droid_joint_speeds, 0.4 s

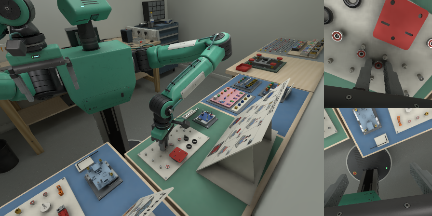R joints 125 46 -79 122 -49 106 -96, 363 -178 341, 0 0 -100, 0 -100 0, 110. L joints 107 34 -116 119 95 -69 111, 476 118 21, 0 0 -100, 50 -86 0, 22. Torso joints 556. Camera 891 -115 556, -71 40 -58, 52 85 -5

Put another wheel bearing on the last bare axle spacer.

[0.00, 0.00, 0.00, 0.00, 0.00, 0.00, 0.00, 0.00, -0.01, 0.00, 0.00, -0.01, 0.00, 0.00, 0.00, 1.00, 0.000]
